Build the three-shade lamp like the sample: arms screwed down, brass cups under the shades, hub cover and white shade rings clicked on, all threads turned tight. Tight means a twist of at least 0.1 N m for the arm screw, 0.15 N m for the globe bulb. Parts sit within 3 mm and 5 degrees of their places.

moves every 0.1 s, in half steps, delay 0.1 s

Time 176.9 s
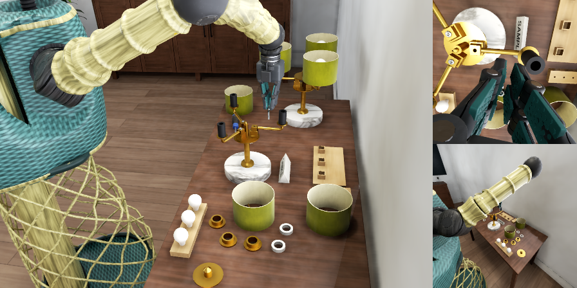C533 R534660559499600499593500463009e489549462

R444520546500442502500e516508526
R456526538500456502500e518512524
R472526522502474500500e512508516
R486522510502488500500e508506510
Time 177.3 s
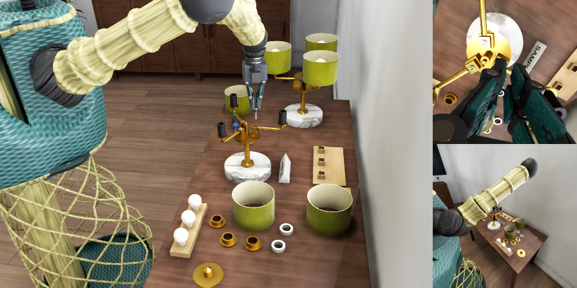C533 R523665569499600498600501501009e492550468

R494512504e504506504
hold
hold
R500498500
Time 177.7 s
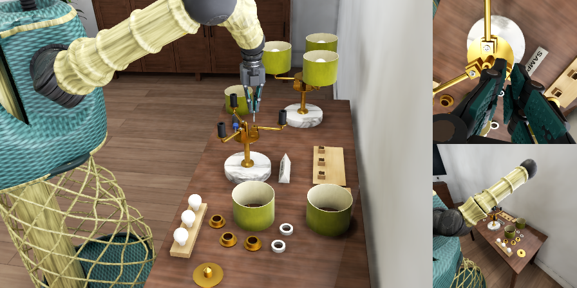C533 R522667569499600499600501504009e493551469

hold
hold
R500500500
hold
R500500500
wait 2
R500508500
R498518500500498500500
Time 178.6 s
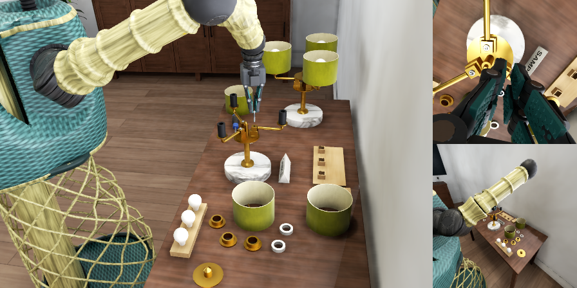C533 R523667569499600499600501504009e493551469

R498520500
R500514500
R500514500
R498514502
